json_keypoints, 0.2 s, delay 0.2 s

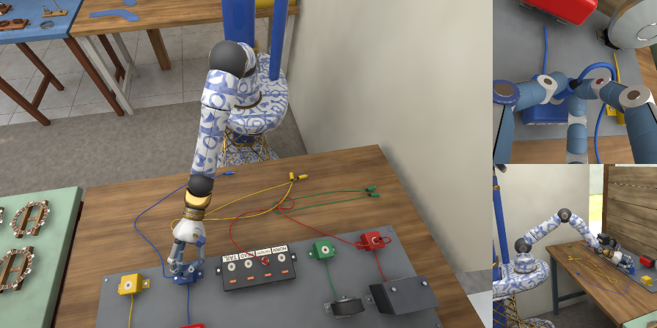R 755 -221 85, 85 -28 -45, -25 -96 13, 5, tips 0 -16 146, 5 6 143, -6 6 145. Base. Camera 836 -33 764, -52 2 -85, 7 100 -2
{"arm": {"points": [653.2, -187.3, 139.2, 757.9, -209.0, 83.3, 751.4, -233.4, 86.5], "thumb": [0.0, -16.2, 145.7], "index": [4.9, 5.6, 142.8], "middle": [-5.6, 6.2, 144.9]}, "base": [0.0, 0.0, 0.000]}

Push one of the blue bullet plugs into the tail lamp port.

{"arm": {"points": [653.0, -188.4, 116.9, 760.7, -196.6, 58.1, 747.1, -248.2, 65.0], "thumb": [0.0, 15.6, 124.8], "index": [-24.1, -14.3, 112.8], "middle": [27.0, -15.8, 110.0]}, "base": [0.0, 0.1, 0.000]}
